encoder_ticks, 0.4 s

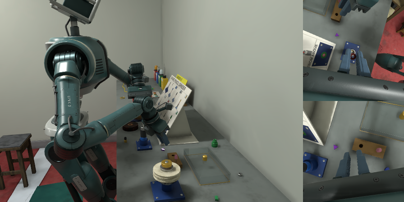R joints 6 51 -24 127 -136 74 11, 398 -222 884, 40 25 -88, 53 -85 1, 17. L joints 48 14 -66 122 -127 90 9, 313 -83 969, 8 -47 -88, -99 -17 0, 14. Torso joints 441. Base. Camera 294 -1113 1320, 6 96 -28, 100 -7 -3
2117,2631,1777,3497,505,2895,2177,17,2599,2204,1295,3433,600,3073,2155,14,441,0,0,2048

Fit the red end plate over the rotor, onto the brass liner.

2117,2631,1777,3497,505,2895,2177,17,2588,2195,1279,3406,585,3051,2145,0,441,0,0,2048
